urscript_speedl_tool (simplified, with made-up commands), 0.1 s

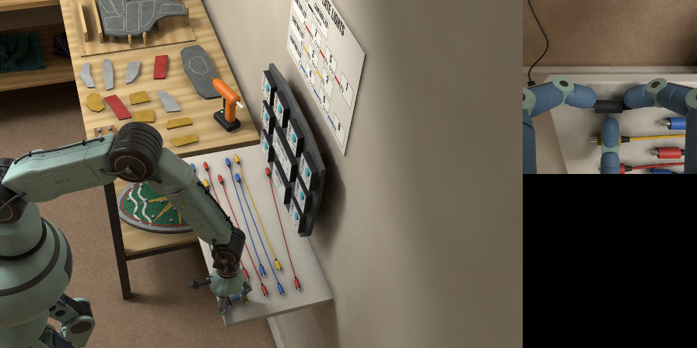R -7 1617 1000, -1 100 0, 23 1 97, 29, tips 0 -22 132, 19 11 133, -19 11 133. Base. Camera 2425, 4 74 67, 100 -5 0

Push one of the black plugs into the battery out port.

speedl(in_tool([-0.001, -0.001, 0.027, 0.00, 0.00, 0.00]), a=5)
rq_move(203)
set_thumb([0.000, 0.000, 0.000])
set_index([0.000, 0.000, 0.000])
set_middle([0.000, 0.000, 0.000])
set_base([0.000, 0.000, 0.00])
